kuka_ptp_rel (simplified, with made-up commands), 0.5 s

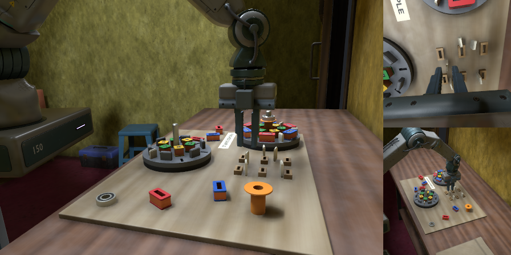R joints 16 47 17 88 -17 48 -68, 636 -46 865, 0 1 -100, 97 -26 0, 19. Torso joints 517. Camera 579 -613 1042, -10 96 -25, 99 9 -5

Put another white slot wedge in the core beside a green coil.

PTP_REL {A1 -0.58, A2 1.85, A3 -0.84, A4 0.02, A5 -0.23, A6 -1.94, A7 1.36}
